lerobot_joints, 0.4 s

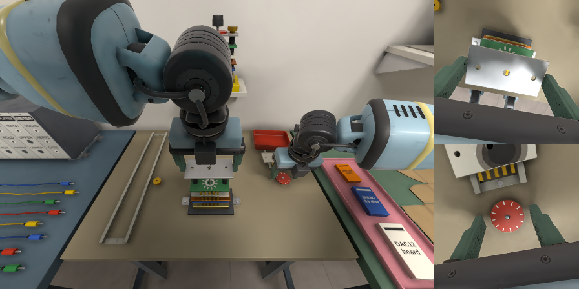R joints 133 45 -111 111 -96 72 66, 519 -216 28, 17 -1 -99, 0 -100 1, 61. L joints 144 18 -94 110 -78 86 92, 435 18 179, 17 0 -99, 1 -100 0, 103. Torso joints 346. Base. Head 0 43. Camera 218 0 442, 73 0 -68, 0 -100 0
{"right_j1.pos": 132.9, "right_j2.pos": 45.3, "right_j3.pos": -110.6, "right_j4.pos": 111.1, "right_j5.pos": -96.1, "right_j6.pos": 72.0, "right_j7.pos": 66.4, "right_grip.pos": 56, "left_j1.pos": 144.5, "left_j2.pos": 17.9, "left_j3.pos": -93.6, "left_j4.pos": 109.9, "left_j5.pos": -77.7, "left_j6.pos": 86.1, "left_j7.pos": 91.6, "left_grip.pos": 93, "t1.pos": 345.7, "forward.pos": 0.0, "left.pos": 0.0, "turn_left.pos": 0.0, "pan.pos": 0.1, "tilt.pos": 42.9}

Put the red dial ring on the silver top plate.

{"right_j1.pos": 132.2, "right_j2.pos": 45.1, "right_j3.pos": -110.8, "right_j4.pos": 110.9, "right_j5.pos": -96.8, "right_j6.pos": 71.5, "right_j7.pos": 66.8, "right_grip.pos": 16, "left_j1.pos": 143.3, "left_j2.pos": 17.9, "left_j3.pos": -94.6, "left_j4.pos": 109.8, "left_j5.pos": -79.7, "left_j6.pos": 85.2, "left_j7.pos": 91.0, "left_grip.pos": 84, "t1.pos": 345.8, "forward.pos": 0.0, "left.pos": 0.0, "turn_left.pos": 0.0, "pan.pos": 0.1, "tilt.pos": 42.8}
